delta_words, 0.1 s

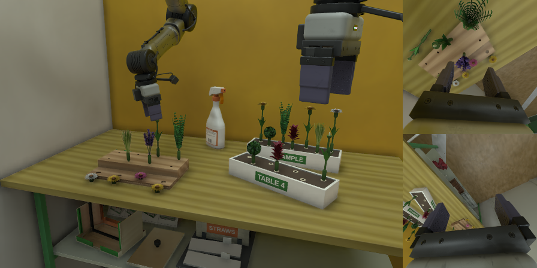R 187 67 464, 0 100 0, -63 0 -78, 94. L -159 233 1017, 15 99 6, 40 0 -92, 60. Base. Camera 454, 0 28 96, 100 -1 0

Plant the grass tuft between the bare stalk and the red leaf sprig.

R right 0 L left 52 down 3 away 20 tipnear 2 cw 5 tipleft 4 B500500500
